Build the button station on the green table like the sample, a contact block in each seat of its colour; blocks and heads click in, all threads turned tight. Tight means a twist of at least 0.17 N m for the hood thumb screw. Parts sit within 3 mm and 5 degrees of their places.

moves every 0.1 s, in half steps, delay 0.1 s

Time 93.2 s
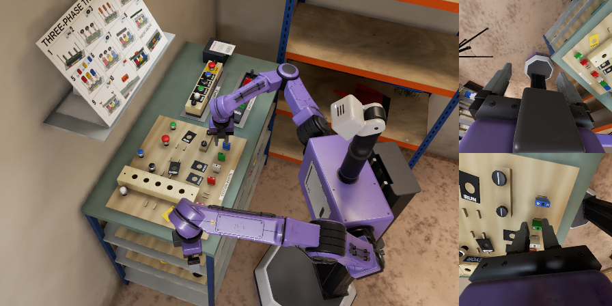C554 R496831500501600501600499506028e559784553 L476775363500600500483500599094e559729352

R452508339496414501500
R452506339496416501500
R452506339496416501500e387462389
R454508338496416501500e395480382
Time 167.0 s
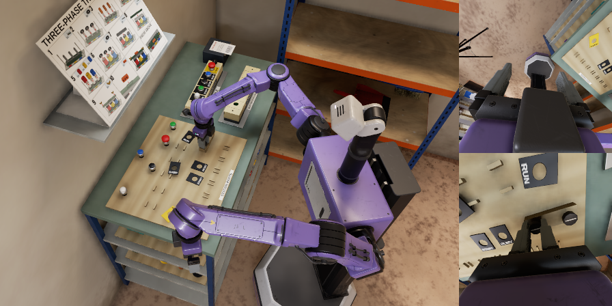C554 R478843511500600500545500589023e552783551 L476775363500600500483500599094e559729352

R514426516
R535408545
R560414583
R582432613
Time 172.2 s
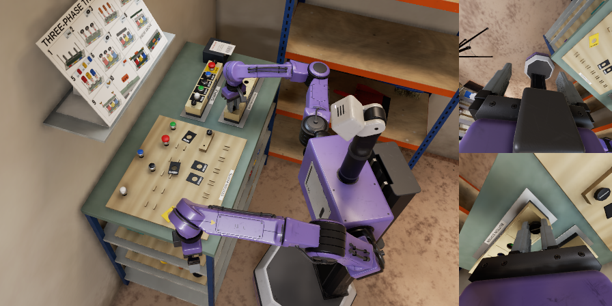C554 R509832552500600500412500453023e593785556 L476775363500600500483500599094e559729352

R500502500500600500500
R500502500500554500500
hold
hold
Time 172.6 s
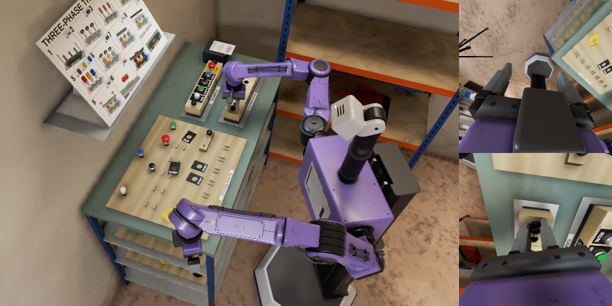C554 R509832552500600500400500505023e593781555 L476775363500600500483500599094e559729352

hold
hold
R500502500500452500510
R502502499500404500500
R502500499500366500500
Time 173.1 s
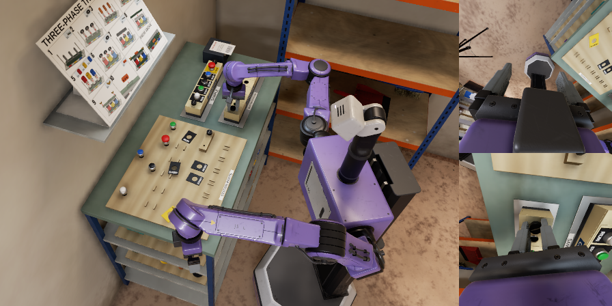C554 R509833552500600500400500501033e593781555 L476775363500600500483500599094e559729352

R503500501500356500500
R503500501500354500500e495532504
R501500502500352500500
R500498500502352499500
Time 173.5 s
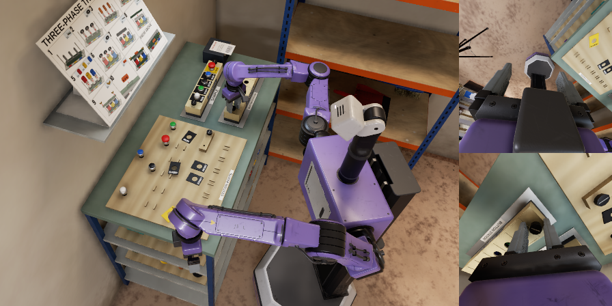C554 R510833552500600499429500429033e593786556 L476775363500600500483500599094e559729352

R500498500502352499500
R500500500500354500500
R501500502500354500500
R501500502500354500500
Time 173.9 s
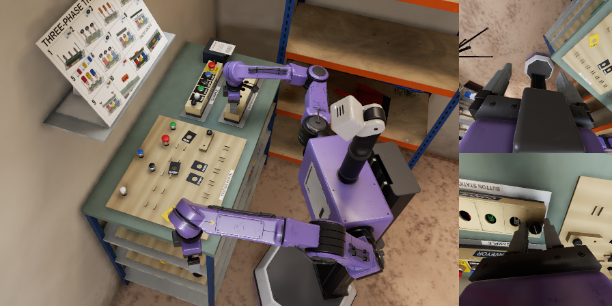C554 R510833552500600500507500400033e593790556 L476775363500600500483500599094e559729352

R501500502500352500500
R500500500500352500500e495532498
R500500500500352500500
R498498501500352500500
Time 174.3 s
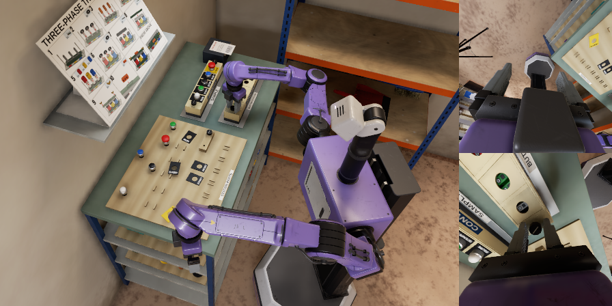C554 R510833553500600500580500440033e592795555 L476775363500600500483500599094e559729352

R498500501500354500500
R498500501500354500500
R499500498500354500500e490534495
R499500498501352502500
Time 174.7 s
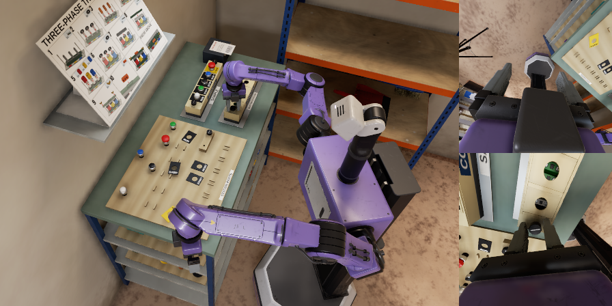C554 R509833553500600500598500521033e590800555 L476775363500600500483500599094e559729352

R499498498501352502500
R499500498500352500500
R499500498500354500500e492516496
R499500498500354500500e495510498
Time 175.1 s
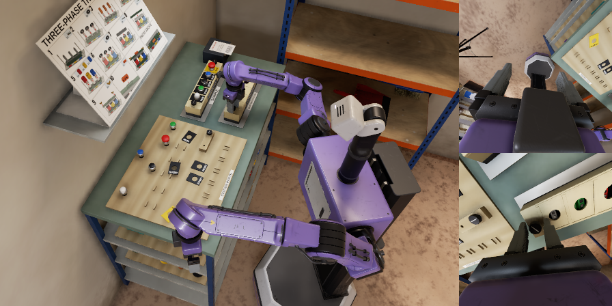C554 R509833552500600500548500588033e589805554 L476775363500600500483500599094e559729352

R500498500500362500500
R502498499500400500500
R502500499500446500500
hold
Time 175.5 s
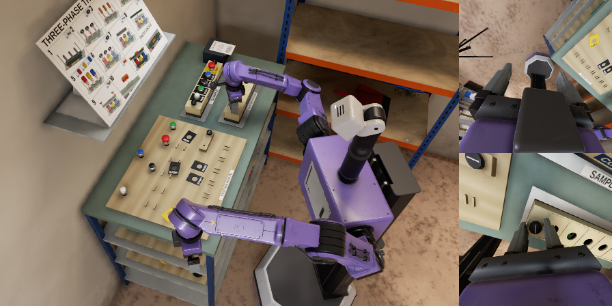C554 R509832552500600500472500596033e588808553 L476775363500600500483500599094e559729352

hold
hold
hold
R500500500500548500482
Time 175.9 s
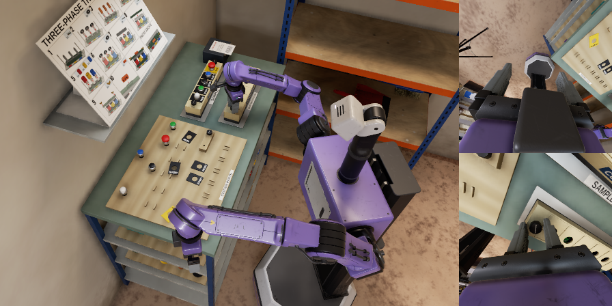C554 R509833552500600500464500593033e588808553 L476775363500600500483500599094e559729352

R500500500500594500500
R500500500500632500500
R500500500500642500500
R500500500500646500500
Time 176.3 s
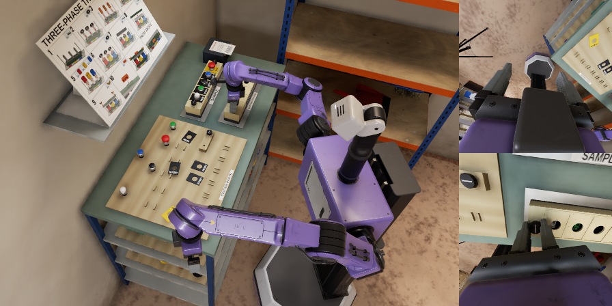C554 R509833552500600500515500599023e589805554 L476775363500600500483500599094e559729352

R500500500500646500500
R500500500500646500500
R500500500500646500500e508472504
R500500500500646500500
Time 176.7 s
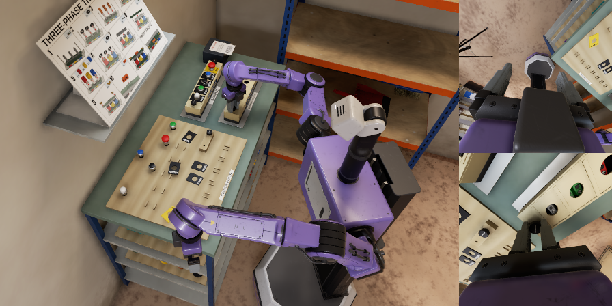C554 R509833552500600500584500554023e591799555 L476775363500600500483500599094e559729352

R500500500500642500500
R500500500500616500500
R500500500500584500500
R500500500500560500500
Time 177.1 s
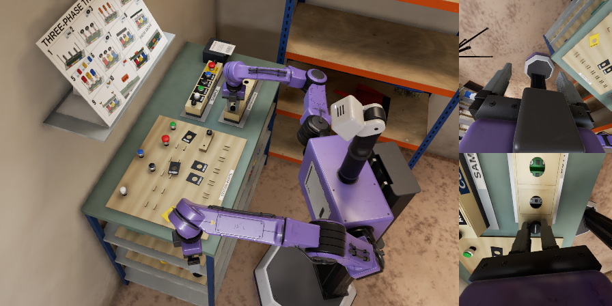C554 R509833552500600500598500481023e592794555 L476775363500600500483500599094e559729352

R500500500500552500500
R500500500500550500500
R500500500500554500500
R500500500500578500500
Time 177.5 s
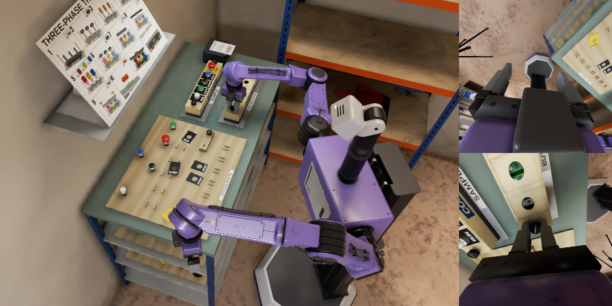C554 R509833552500600500587500451023e592792556 L476775363500600500483500599094e559729352

R500500500500610500500
R500500500500632500500e498480501
R500500500500642500500
R500500500500646500500
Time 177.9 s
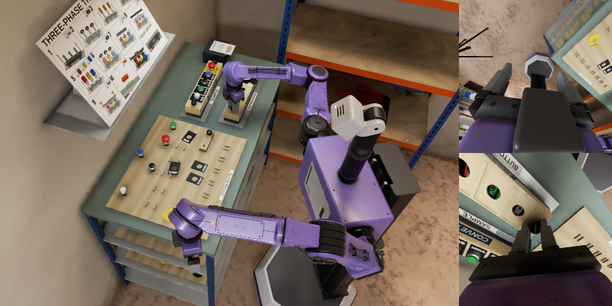C554 R509833552500600500543500410023e592790556 L476775363500600500483500599094e559729352

R500500500500646500500
R500500500500646500500
R500500500500646500500
R500500500500646500500
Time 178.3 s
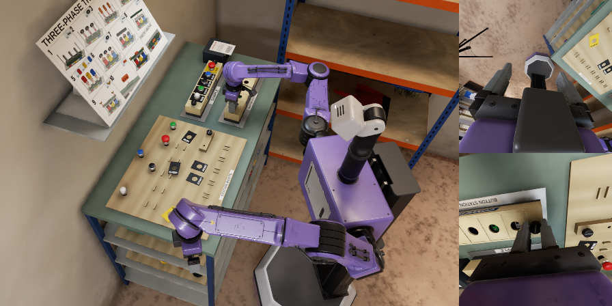C554 R509833552500600500460500408023e593785556 L476775363500600500483500599094e559729352

R500500500500646500500
R500500500500646500500
R500500500500640500500
R500500500500600500500
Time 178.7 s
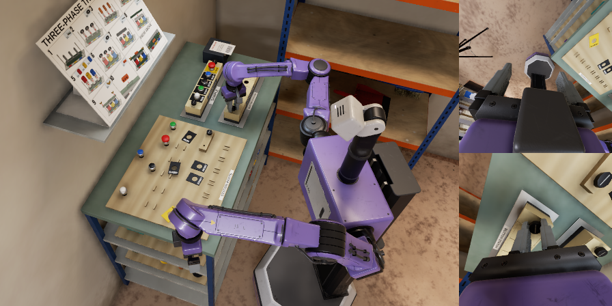C554 R509833552500600500405500469023e593781555 L476775363500600500483500599094e559729352

R500500500500554500500
hold
hold
hold
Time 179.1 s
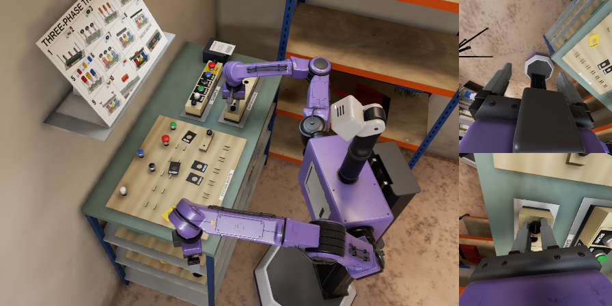C554 R509833552500600500400500502023e593778555 L476775363500600500483500599094e559729352

hold
R500500500500452500510e499520503
R500500500500406500500
R500500500500370500500
R500500500500358500500
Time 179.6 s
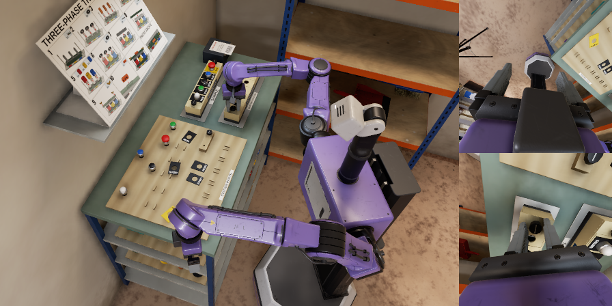C554 R509833552500600500402500481033e593780555 L476775363500600500483500599094e559729352

R500500500500356500500
R499498498500354500500
R500500500500356500500
R500500500500356500500
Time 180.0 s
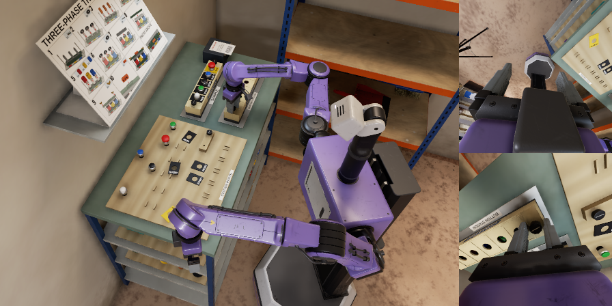C554 R509833552500600500448500415033e593785556 L476775363500600500483500599094e559729352

R500500500500356500500
R500500500500354500500
R500500500500354500500
R500500500500354500500
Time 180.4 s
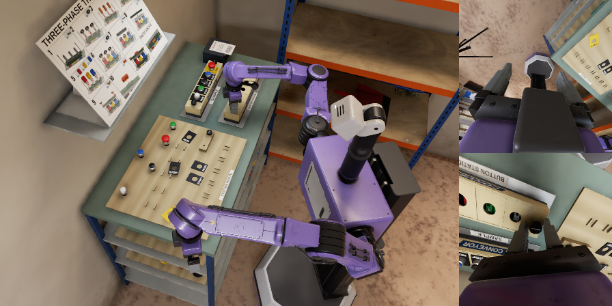C554 R509833552500600500529500404033e592789556 L476775363500600500483500599094e559729352

R500498500500356500500
R499498498500356500500
R502500499500356500500
R502500499500354500500
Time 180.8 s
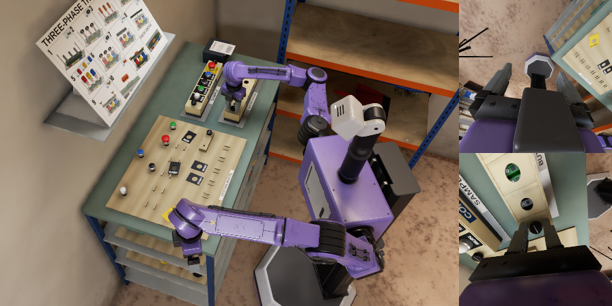C554 R509833552500600500591500458033e592793556 L476775363500600500483500599094e559729352

R500500500500354500500e497536497
R500500500500354500500
R500500500500356500500
R500500500500356500500
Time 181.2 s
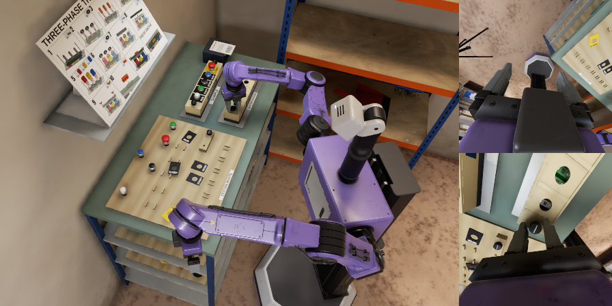C554 R509833552500600500592500540033e591798555 L476775363500600500483500599094e559729352

R500500500501356502500
R500500500501354502500
R500500500500354500500
R499500498500362500500e487534492
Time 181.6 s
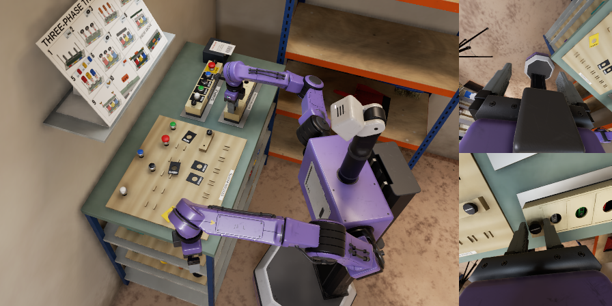C554 R509833552500600500531500595033e590803554 L476775363500600500483500599094e559729352

R499500498500402500500
R500500500500448500500
hold
hold
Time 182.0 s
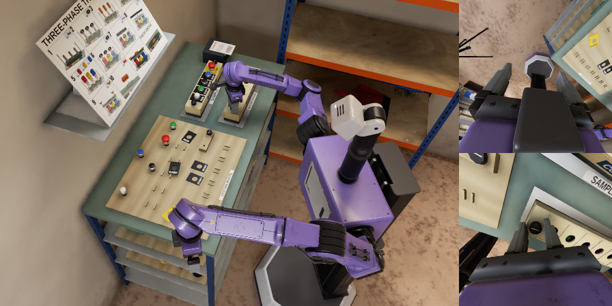C554 R509833552500600500469500595033e588807553 L476775363500600500483500599094e559729352

hold
R500498500500548500482
R500500500500594500500
R500500500500632500500
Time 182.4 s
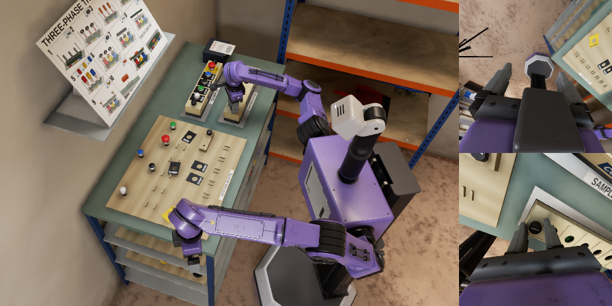C554 R509833552500600500472500596028e588807553 L476775363500600500483500599094e559729352

R500500500500642500500
R500500500500646500500
R500500500500646500500e510472505
R500500500500646500500
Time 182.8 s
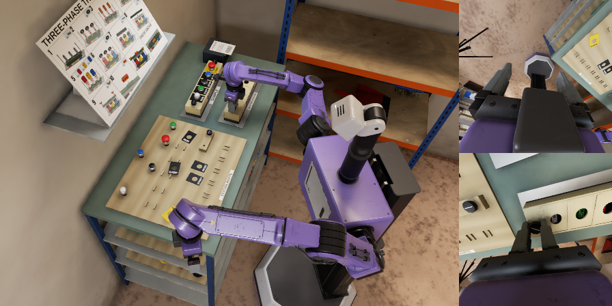C554 R509833552500600500548500588023e590801555 L476775363500600500483500599094e559729352

R500500500500646500500
R500500500500646500500
R500500500500646500500
R500500500500646500500
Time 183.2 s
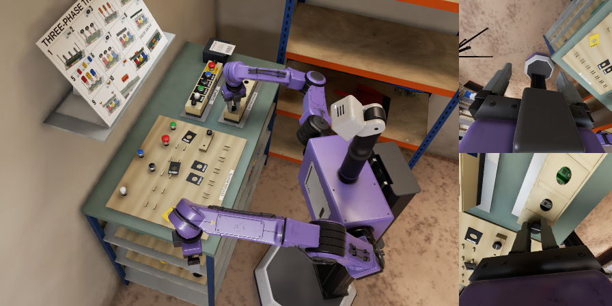C554 R509833552500600500598500522023e591796555 L476775363500600500483500599094e559729352

R500500500500646500500
R500500500500646500500
R500500500500646500500e504482501
R499500498500646500500
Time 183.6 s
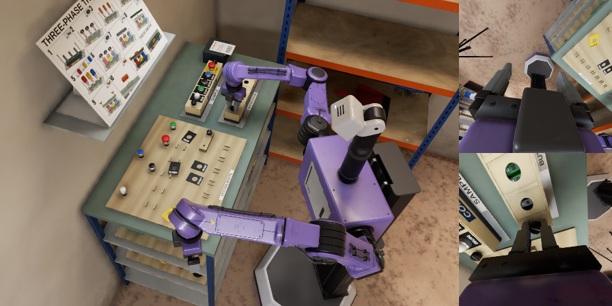C554 R509833552500600500581500441023e592791556 L476775363500600500483500599094e559729352

R499500498500646500500
R499500498500646500500
R499500498500646500500
R500500500500646500500
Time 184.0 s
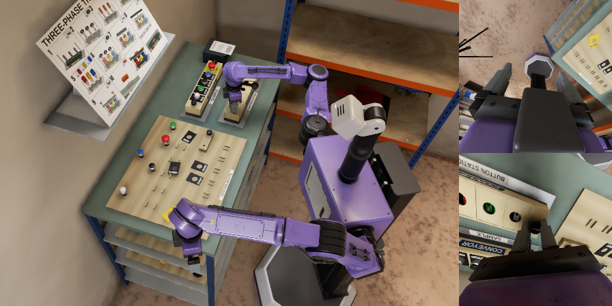C554 R509833552500600500509500400023e592788556 L476775363500600500483500599094e559729352

R500500500500646500500
R500500500500646500500
R500500500500646500500
R499500498500646500500
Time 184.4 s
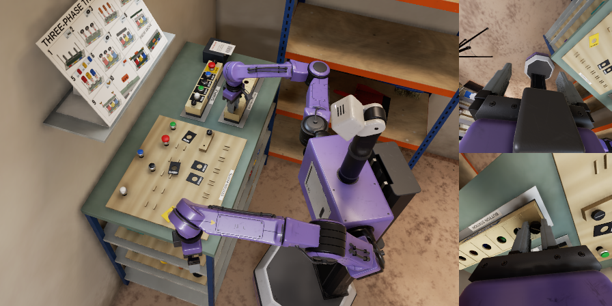C554 R509833552500600500431500427023e593783555 L476775363500600500483500599094e559729352

R499500498500638500500
R499500498500598500500
R499500498500554500500
hold
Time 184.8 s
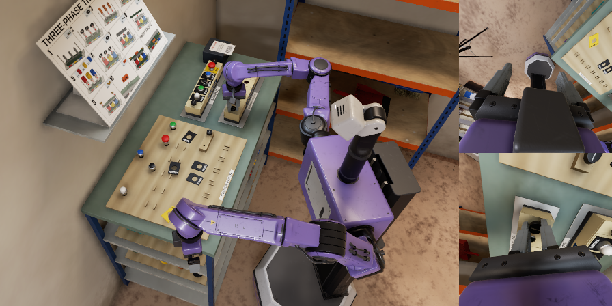C554 R509833552500600500400500497023e593779555 L476775363500600500483500599094e559729352

hold
hold
hold
R499500498500452500510
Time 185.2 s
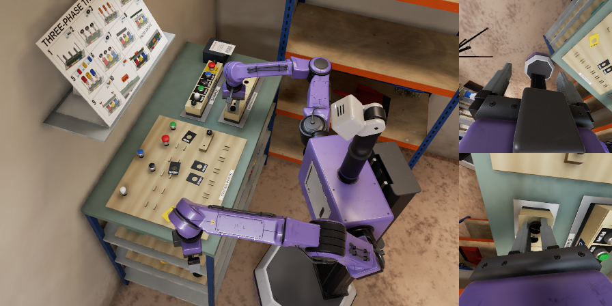C554 R509833552500600500400500505023e593778555 L476775363500600500483500599094e559729352

R499500498500404500500
R500500500500368500500
R501498502500358500500
R503500501500356500500
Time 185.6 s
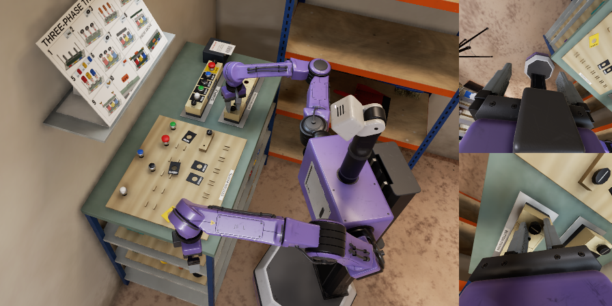C554 R509833552500600500411499455033e593781555 L476776362500600500483500599094e559729352

R502500499500354500500
R502500499502354499500e497532503
R500500500502354499500
R500500500502354499500
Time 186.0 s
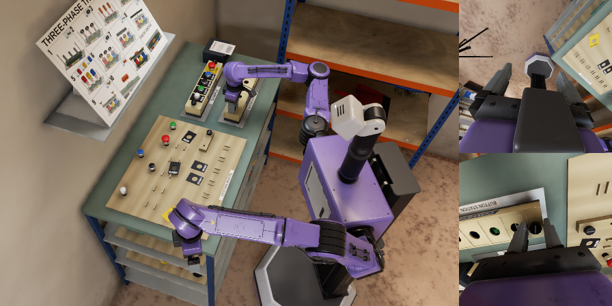C554 R509833552500600500475500403033e593785556 L476775363500600500483500599094e559729352

R500500500500354500500
R500500500500354500500
R500500500500354500500
R500500500500354500500
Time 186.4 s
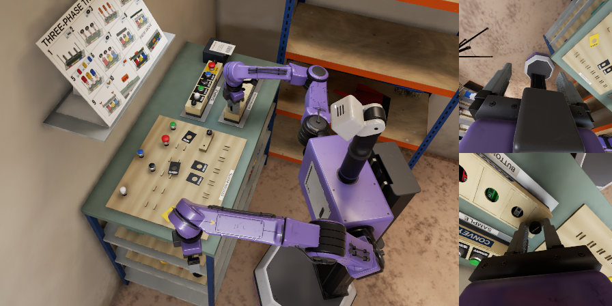C554 R509833552500600500556500417033e593790556 L476775363500600500483500599094e559729352

R500498500500354500500
R500498500500354500500
R500500500500354500500
R500500500500354500500e495530498
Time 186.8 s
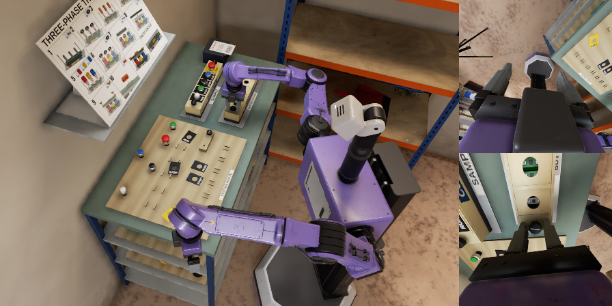C554 R509833552500600500599500487033e592794555 L476775363500600500483500599094e559729352

R500500500500354500500
R499500498500354500500
R499500498501354502500
R500500500501354502500
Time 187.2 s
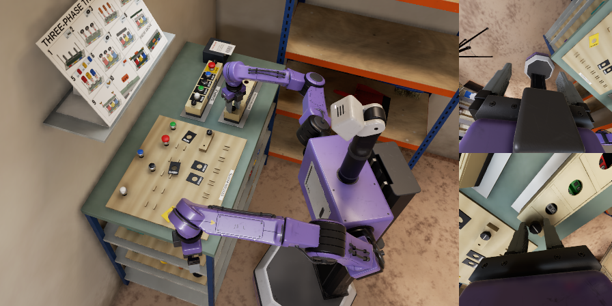C554 R509833552500600500575500566033e591799555 L476775363500600500483500599094e559729352

R500500500500356500500e489538493
R500500500500356500500
R500500500500362500500
R500500500500400500500
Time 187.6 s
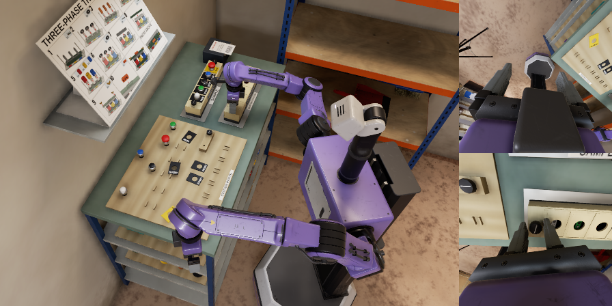C554 R509833552500600500500500600033e589804554 L476775363500600500483500599094e559729352

hold
R502500499500482500500
hold
hold
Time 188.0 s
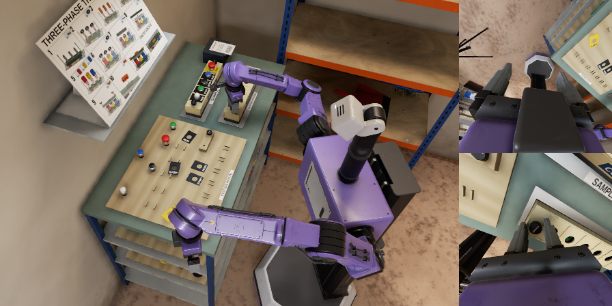C554 R509833552500600500467500594033e588807553 L476775363500600500483500599094e559729352

hold
R499498498500548500482
R500500500500594500500
R499500498500632500500
R499500498500644500500
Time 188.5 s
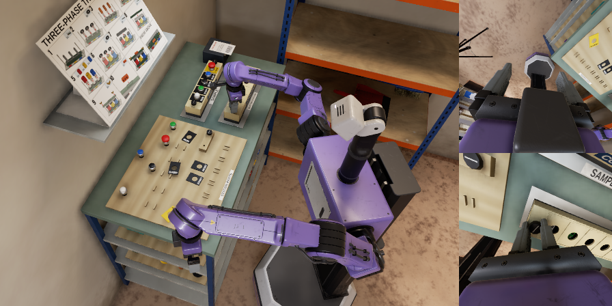C554 R509833552500600500488500599023e589806554 L476775363500600500483500599094e559729352

R500500500500646500500
R500500500500646500500e506472504
R500500500500646500500
R500500500500646500500
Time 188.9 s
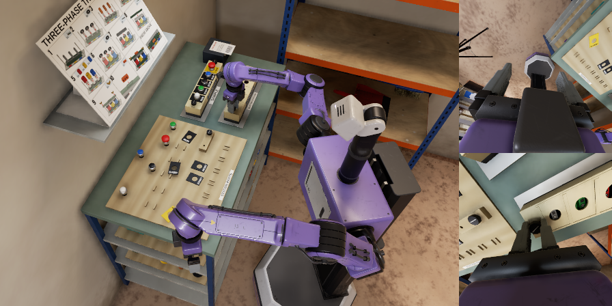C554 R509833552500600500566500575023e591800555 L476775363500600500483500599094e559729352

R500500500500646500500
R500500500500646500500
R500500500500646500500
R500500500500646500500
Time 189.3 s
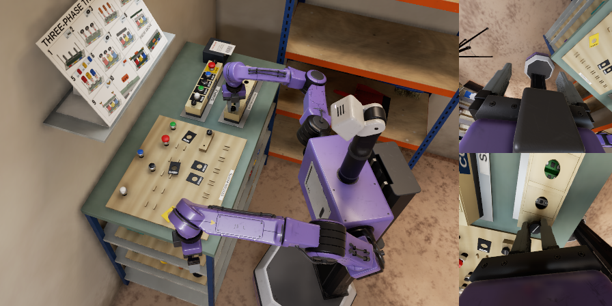C554 R509833552500600500600500500023e592795555 L476775363500600500483500599094e559729352

R500500500500646500500
R500500500500646500500
R500500500500646500500
R500500500500646500500e504482501
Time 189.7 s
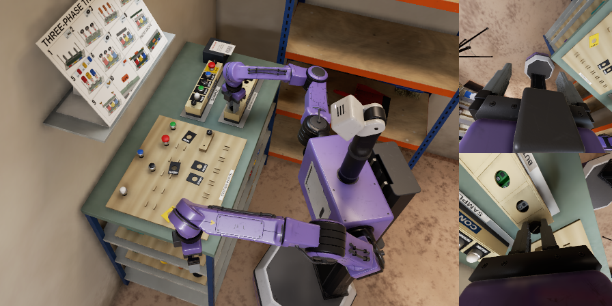C554 R509833552500600500566500425023e592790556 L476775363500600500483500599094e559729352

R500500500500646500500
R500500500500646500500
R502500499500646500500
R502500499500646500500
